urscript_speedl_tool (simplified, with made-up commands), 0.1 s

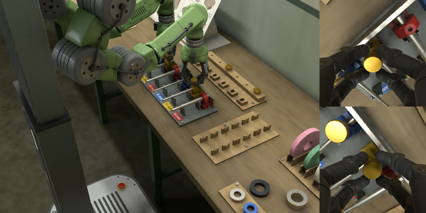R 84 912 1209, 0 100 -1, 99 0 -15, 8, tips 18 -13 146, 18 12 147, -18 11 147, -18 -12 146. L -9 912 1378, 0 100 0, -25 0 -97, 8, tips 19 12 146, 18 -12 146, -18 -12 147, -18 12 147. Base. Camera 1001, -3 65 76, 100 4 0

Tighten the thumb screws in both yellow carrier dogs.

right: speedl(in_tool([0.000, 0.000, 0.000, 0.00, 0.00, 0.00]), a=5)
right: rq_move(238)
right: set_thumb([0.000, 0.000, 0.000])
right: set_index([0.000, 0.000, 0.000])
right: set_middle([0.000, 0.000, 0.000])
right: set_ring([0.000, 0.000, 0.000])
left: speedl(in_tool([0.000, 0.000, 0.000, 0.00, 0.00, 0.00]), a=5)
left: rq_move(238)
left: set_thumb([0.000, 0.000, 0.000])
left: set_index([0.000, 0.000, 0.000])
left: set_middle([0.000, 0.000, 0.000])
left: set_ring([0.000, 0.000, 0.000])
set_base([0.000, 0.000, 0.00])
